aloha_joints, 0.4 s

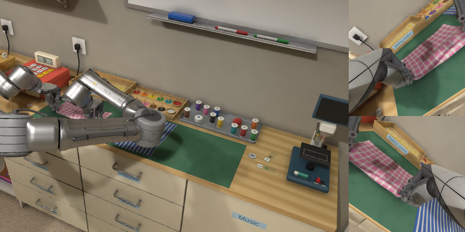R joints 60 56 -57 122 -135 82 -110, 556 -131 30, 4 1 -100, 99 10 4, 0, tips 17 42 134, 26 52 135, 9 52 136, -11 51 132. L joints 83 52 -99 134 32 -75 108, 558 75 30, 4 -1 -100, -99 11 -4, 0, tips 17 -44 135, 27 -55 136, 5 -54 135, -11 -51 131. Torso joints 607. Base. Camera -371 -855 851, 77 29 -56, 40 -92 7
[1.447, 0.906, -1.734, 2.330, 0.566, -1.317, 1.887, 0.00, 0.017, -0.044, 0.135, 0.027, -0.055, 0.136, 0.005, -0.054, 0.135, -0.011, -0.051, 0.131, 1.055, 0.976, -0.986, 2.131, -2.363, 1.434, -1.921, 0.00, 0.017, 0.042, 0.134, 0.026, 0.052, 0.135, 0.009, 0.052, 0.136, -0.011, 0.051, 0.132, 0.607, 0.000, 0.000, 0.000]

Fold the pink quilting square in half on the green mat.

[1.455, 0.905, -1.747, 2.345, 0.563, -1.322, 1.903, 0.00, 0.022, -0.082, 0.116, 0.019, -0.033, 0.126, 0.006, -0.044, 0.130, -0.011, -0.052, 0.131, 1.044, 0.972, -0.973, 2.139, -2.356, 1.450, -1.925, 0.00, 0.021, 0.076, 0.117, 0.019, 0.033, 0.126, 0.005, 0.041, 0.129, -0.011, 0.051, 0.132, 0.607, 0.000, 0.000, 0.000]
